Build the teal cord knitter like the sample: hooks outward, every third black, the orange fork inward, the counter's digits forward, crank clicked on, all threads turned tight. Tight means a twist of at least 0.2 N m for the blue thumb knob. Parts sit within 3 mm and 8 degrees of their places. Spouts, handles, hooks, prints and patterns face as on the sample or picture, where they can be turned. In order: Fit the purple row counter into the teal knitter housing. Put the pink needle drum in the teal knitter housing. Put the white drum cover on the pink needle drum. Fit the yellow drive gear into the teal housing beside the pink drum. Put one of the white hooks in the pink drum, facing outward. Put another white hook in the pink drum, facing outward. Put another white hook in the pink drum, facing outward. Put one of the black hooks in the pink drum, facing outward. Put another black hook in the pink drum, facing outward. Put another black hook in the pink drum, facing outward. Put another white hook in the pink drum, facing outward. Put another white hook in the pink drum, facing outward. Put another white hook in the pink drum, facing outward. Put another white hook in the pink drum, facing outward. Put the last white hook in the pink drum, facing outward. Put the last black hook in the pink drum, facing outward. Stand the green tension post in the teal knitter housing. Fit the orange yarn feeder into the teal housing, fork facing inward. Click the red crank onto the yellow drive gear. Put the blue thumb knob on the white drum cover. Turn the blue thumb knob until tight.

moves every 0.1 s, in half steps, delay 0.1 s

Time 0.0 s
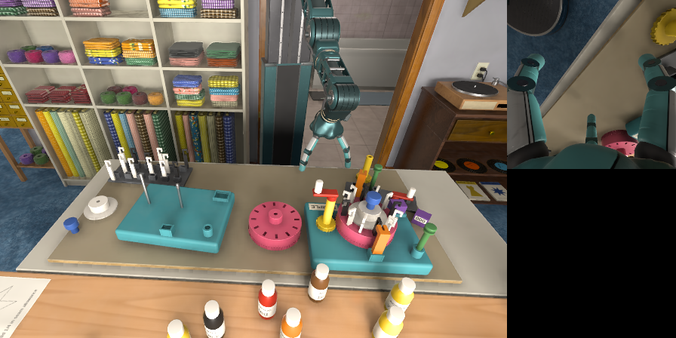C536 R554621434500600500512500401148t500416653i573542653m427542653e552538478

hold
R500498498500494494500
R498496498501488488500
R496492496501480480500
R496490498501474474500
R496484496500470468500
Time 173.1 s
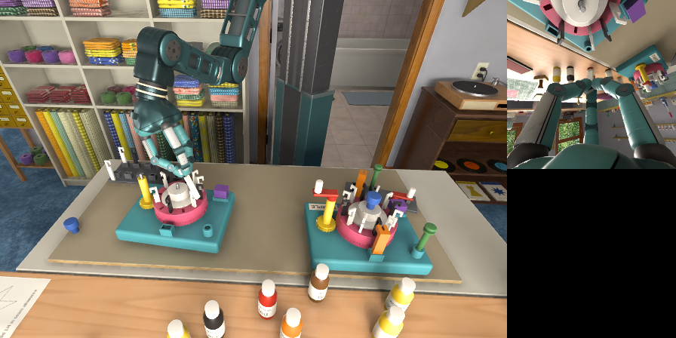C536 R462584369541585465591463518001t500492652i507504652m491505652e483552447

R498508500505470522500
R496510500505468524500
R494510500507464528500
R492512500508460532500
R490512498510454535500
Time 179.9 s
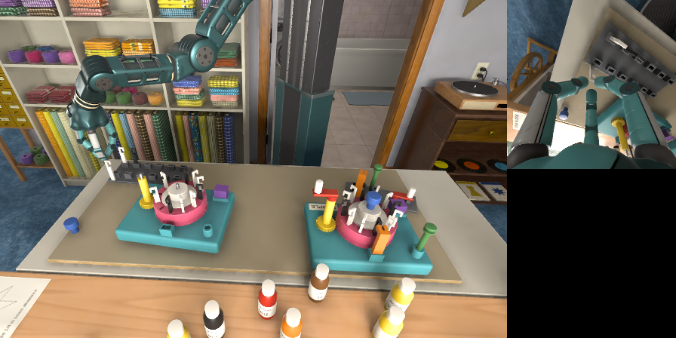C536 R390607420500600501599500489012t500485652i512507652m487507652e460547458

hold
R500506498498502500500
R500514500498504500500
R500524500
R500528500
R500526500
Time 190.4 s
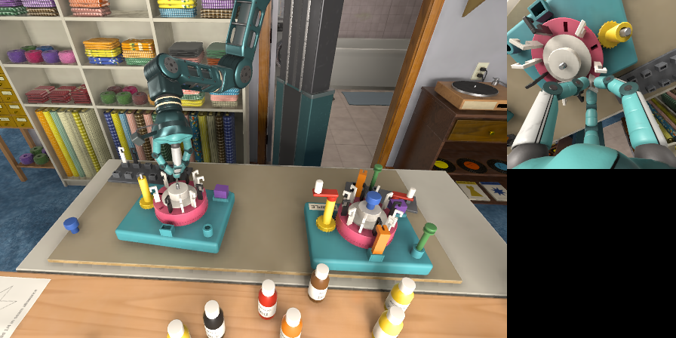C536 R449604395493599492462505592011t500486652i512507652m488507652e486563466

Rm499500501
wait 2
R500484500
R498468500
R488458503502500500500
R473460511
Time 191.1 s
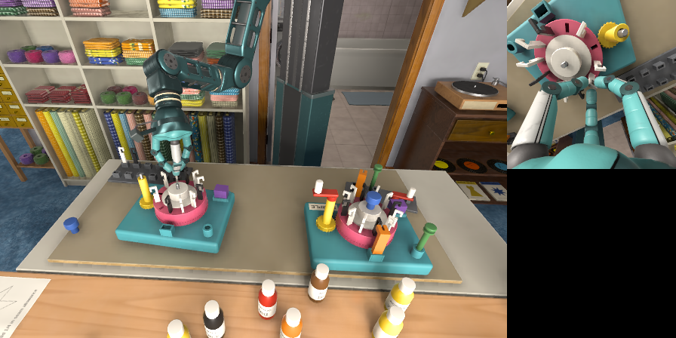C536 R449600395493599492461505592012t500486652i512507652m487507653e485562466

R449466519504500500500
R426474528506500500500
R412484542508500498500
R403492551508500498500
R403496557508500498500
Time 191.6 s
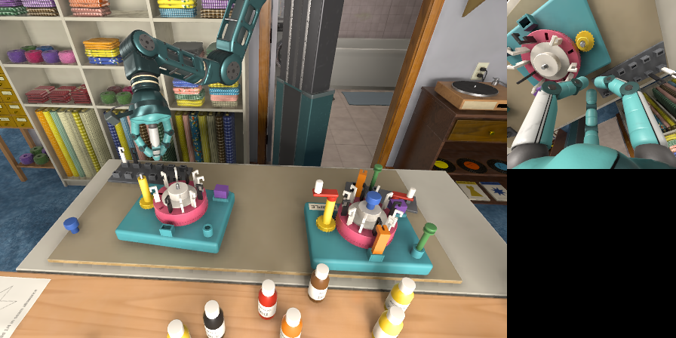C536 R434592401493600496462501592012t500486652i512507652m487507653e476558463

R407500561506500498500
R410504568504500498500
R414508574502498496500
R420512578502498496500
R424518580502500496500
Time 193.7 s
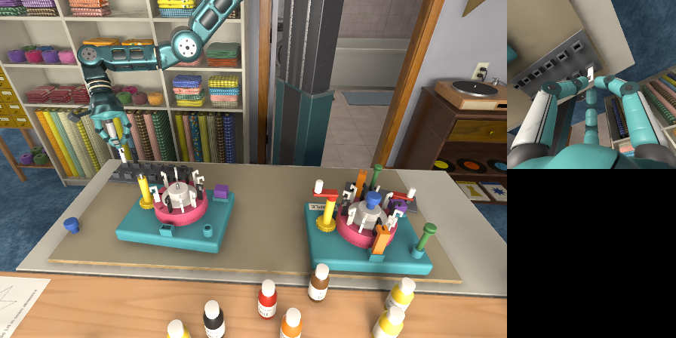C536 R393609438500600500461500592012t500486652i512507652m487507653e449545474

R498524500
R500520500
hold
hold
hold
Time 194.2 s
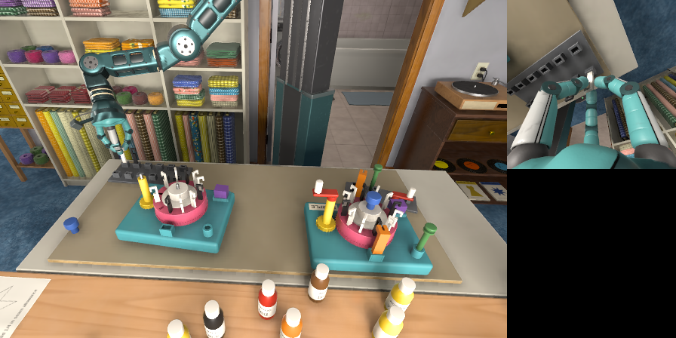C536 R393614438500600500461500592012t500486652i512507652m487507653e448544474

Rt500502500i498499500m503498500
Rt500504500i496498500m505497500
Rt500504500
Rt500504500i496498500m505497499
Ri496497500m501499499
Rt500502499i497498498m504498498
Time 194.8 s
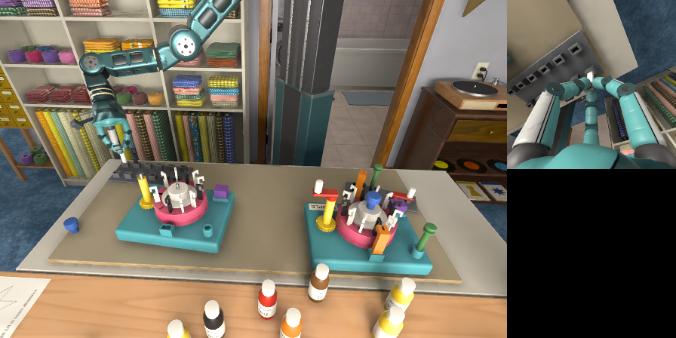C536 R393614438500600500461500592004t500489653i509505653m491505653e448544474

Rt500503498i496498497m506497497
R500502500
hold
Rm504497498
hold
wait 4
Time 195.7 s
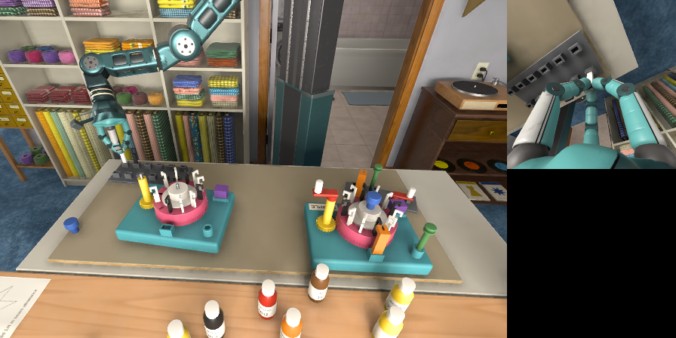C536 R393614438500600500461500592003t500490652i509505652m492505653e448544474

hold
R500484500t500504498i494497497m507496496
R500466498t500505497i493496496
R498450498500498502500m508495495
R496442494502492506500
R487446481503474518500
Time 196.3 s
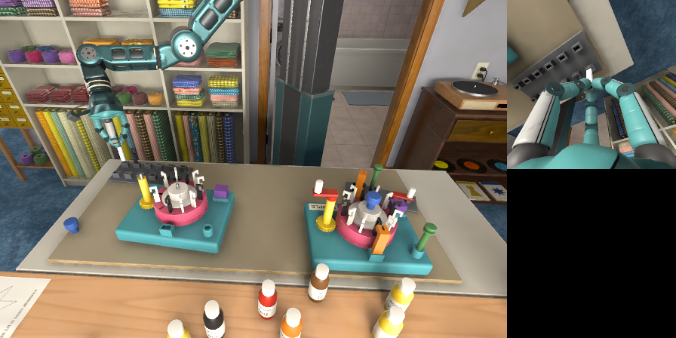C536 R392606438499600500461500592002t500490652i508505652m492504652e449545474

R478454465504456530500
R472462451508440540500
R473464437510428545500
R482468427510422545500
R490470423510418541500t500505498
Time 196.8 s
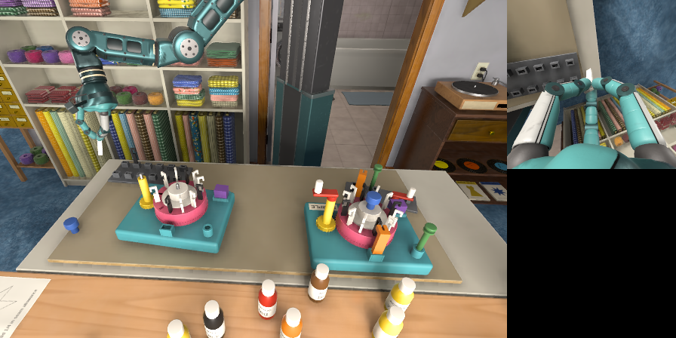C536 R386595426468595497426476562002t500490651i508505652m492504652e450544468

R502474418510416539500m507496496
R512476417510414535500t500506497i492495495m508495495
R524478413512412533500t500505498i493496496m507496496
R532480414513412529500t500506497i492495495m508495495
R544484414515412527500i491495495m509494495
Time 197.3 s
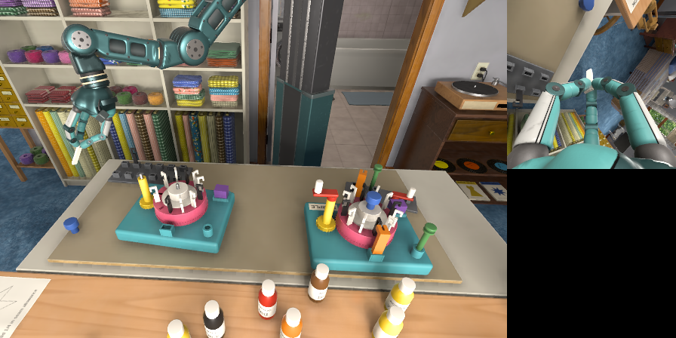C536 R388588404450582472416446493002t500490652i508505652m492504652e455542457

R552486419515412523500t500507496i490494494m510494494
R562490421517410521500
R568492427517410521500m510494494
R573496434517410521500m510493494
R575496438519410519500
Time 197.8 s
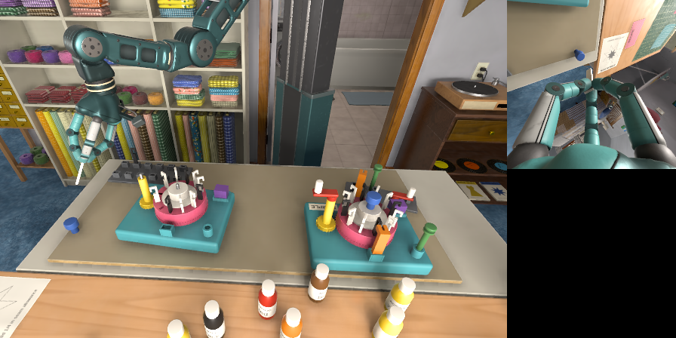C536 R403585383466579449461439432001t500491651i508505652m492504652e461541448

R577500446521410519500
R576502454523412519500
R576506464525412519500t500506497i492495495m508494495
R574506472527414519500t500507497i491494495m509494494
R569508479531414520500m510493494
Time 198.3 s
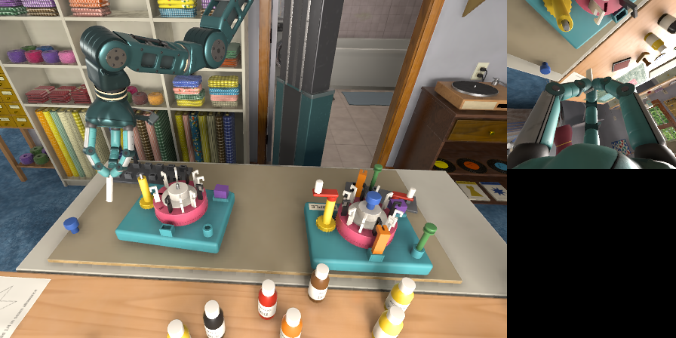C536 R424586370494587450535455418001t500491651i508505652m492504652e469540439

R565510487533416520500
R556510495535422520500i491494494
R550510503535426518500
R542510508535434516500
R533512512533444516500
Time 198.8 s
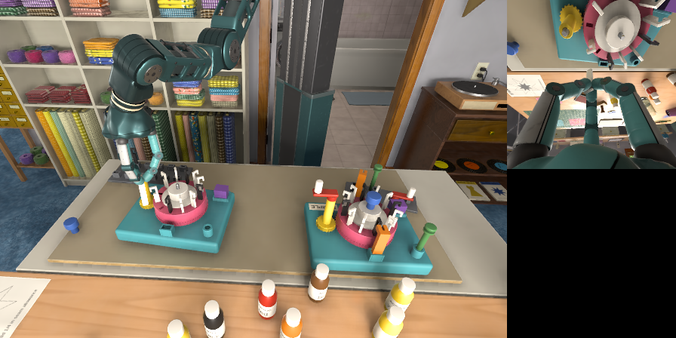C536 R439589369505598480588486455001t500491652i508504652m492504652e478539433

R523518511527458511500t500506497i493495496m508494495
R518524509520470509500t500505498i494496497m507495496
R508526504512484505500i494496497m507495496
R504524502i494495496m507495496
R500514500i494495496m507495496
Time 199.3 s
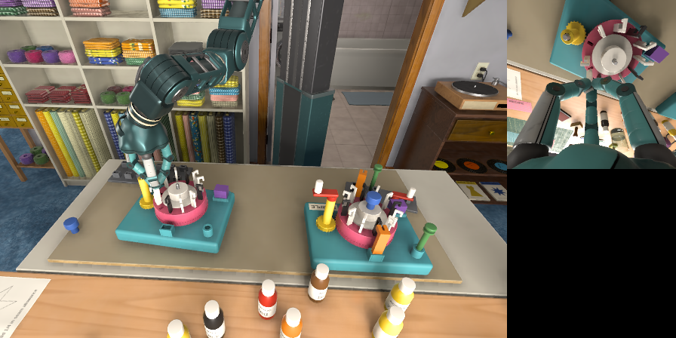C536 R444594372500600500598501481002t500490652i508505652m492504652e484539431

hold
hold
hold
R500500500500500498500
R502502500500502496500
R502506500
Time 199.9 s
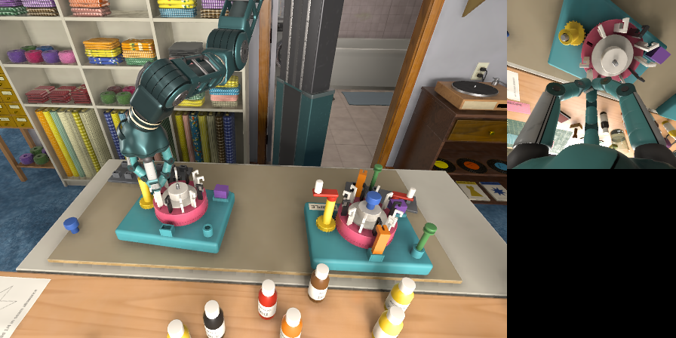C536 R444596372501600500598500481002t500490652i508505652m492504652e484539431

R500512500500502498500
R500514500
R500512500
hold
hold
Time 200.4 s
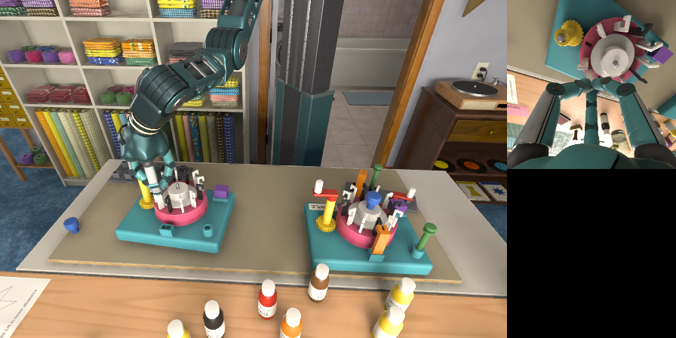C536 R444599372502600500598498480002t500490652i508505652m492504652e483538430

hold
R498510500
R498520500
R498524500t500505497i494495496m506495496
R500520500t500504498i496496497m505496497
R500512500t500501499i498499499m502499499
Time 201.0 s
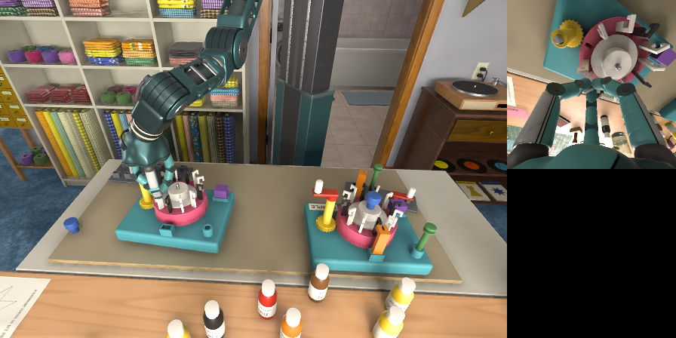C536 R444602372502600500598498480002t500490652i508505652m492504652e483538430

Rt500499500i501500500m499500500
Rt500499500i501501500m499501500
Rt500498500i502501500m498501500
Rt500498500i502501500m498501500
Rt500497500i502501500m498501500
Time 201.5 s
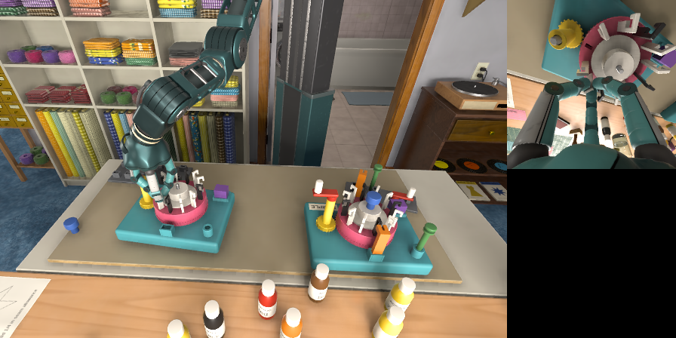C536 R444603372502600500598498480006t500488652i510506652m490506653e483537430

Ri502501500m497502500
hold
hold
Ri501501500
hold
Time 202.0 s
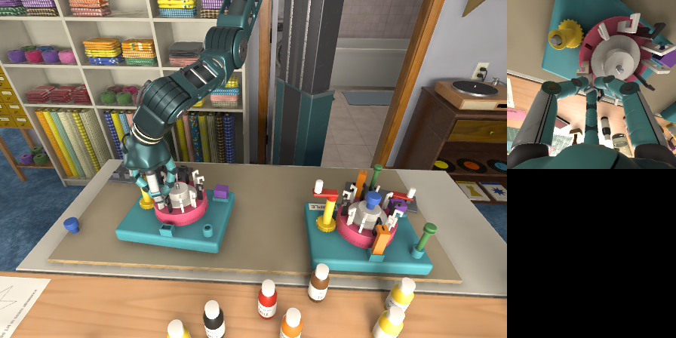C536 R444603372502600500598498480012t500486652i512507652m487507653e483537430

hold
R500486500
R498470502
R494460508
R483460515
R467464528500500498500
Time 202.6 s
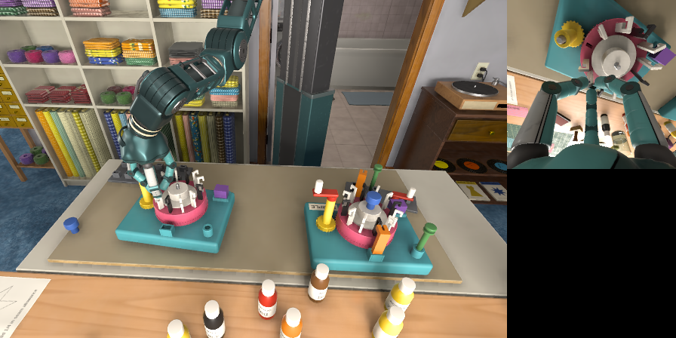C536 R444598372502600500598498480013t500486652i513507652m487508653e483539431

R448472545498498496500
R435482563
R426488574
R428494582500498498500
R432498585
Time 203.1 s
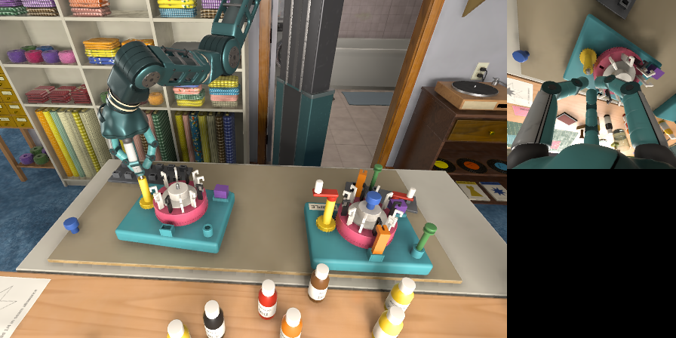C536 R430592385504600499598496480013t500486652i513507652m487508653e477544439

R436502587
R439506591500498500500
R445510595500498502500
R449512596
R455516598500498504500
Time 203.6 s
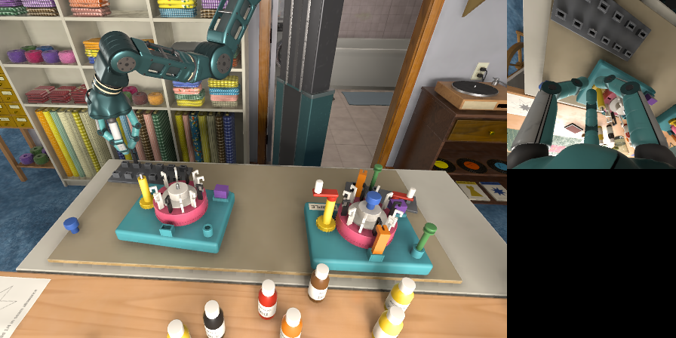C536 R414593408504600499598496482013t500486652i513507652m487508653e471552454

R461520598500498504500
R469528593502498504500
R476534579502498504500
R483540557502500504500
R490542534
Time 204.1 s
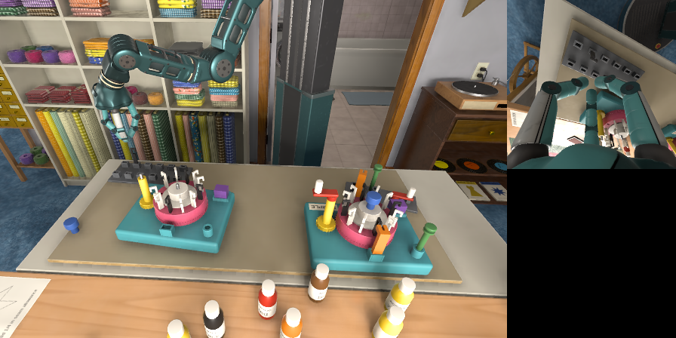C536 R404599433501600499599498484013t500486652i513507652m487508653e472558468

R497538516
R500528504
R500516500
hold
hold
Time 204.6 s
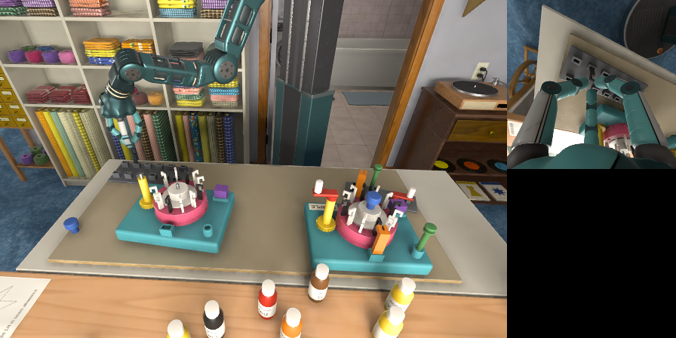C536 R403607437500600500599499484013t500486652i513507652m487508653e474560471

hold
R500506498500498502500
R500516498
R500524500
R500526500
R500524500
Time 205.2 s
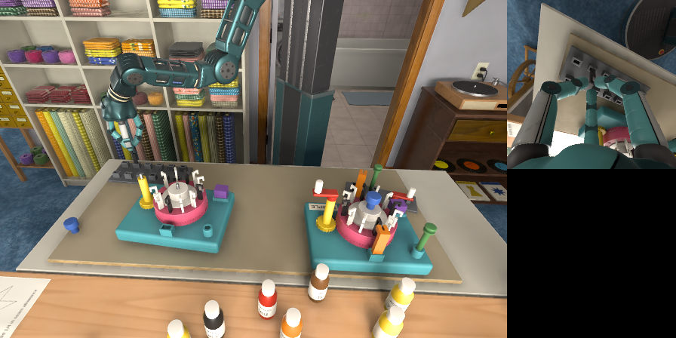C536 R403610437500600500599500484013t500486652i513507652m487508653e475561471

R500518500
R500510500
hold
hold
Rt500502501i498499501m503498500
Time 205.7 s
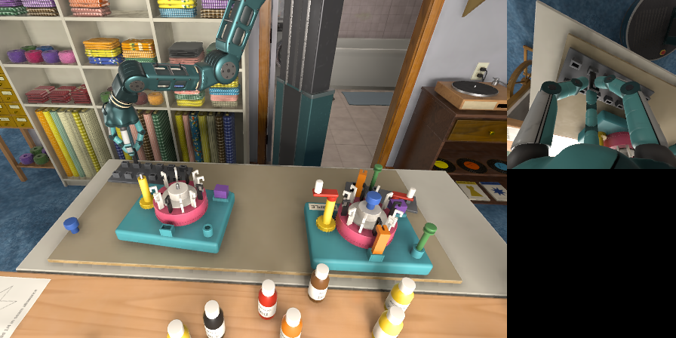C536 R402614437500600500599500484013t500486652i513507652m487508653e475561472

Rt500504501i496498501m505497500
Rt500505500i496498500
Rt500506500i495497500m505497500
Rt500506499i495497499m505497499
Rt500502499i497498498m504498498
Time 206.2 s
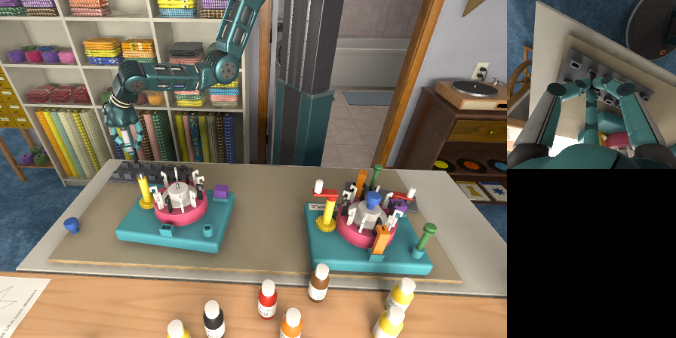C536 R402614437499600500599500484003t500491653i509505653m491505654e475561472

Rt500503497i495497496m505497496
hold
hold
hold
hold
R500484500t500506498i492496496m508496496
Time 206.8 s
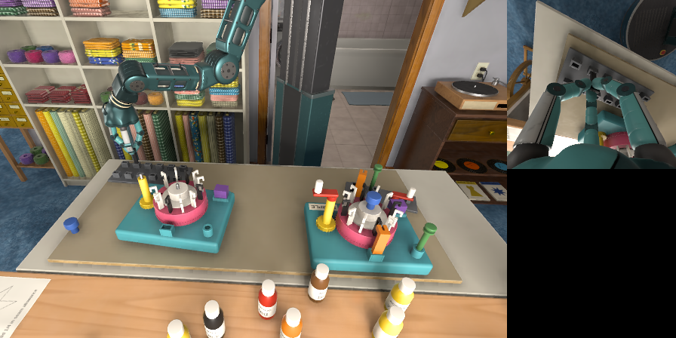C536 R402614437500600500599500484002t500491652i509505652m492505652e475561472

R500466500t500508496i489494494m511494494
R500452498
R502448494498502498500
R505450476488510495500
R510456456478520493500
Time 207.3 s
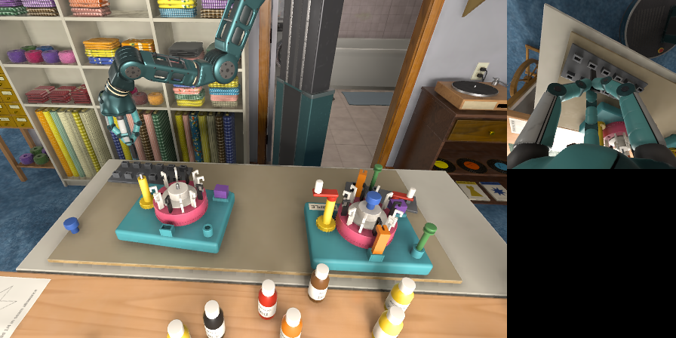C536 R403604436500600498599500483001t500492652i509505652m492504652e474560471

R517464435467532488500
R524466419459540482500
R529466407455548476500
R531466405455554470500
R531466405458562464500
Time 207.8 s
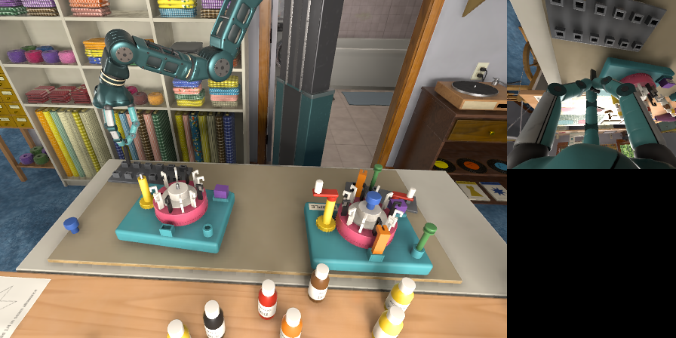C536 R409594416508593464586475455001t500492652i509505652m492504652e471557467

R529464407460568460500
R522464413464572458500
R514464419468574458500
R508468424472576459500
R502470430476578459500
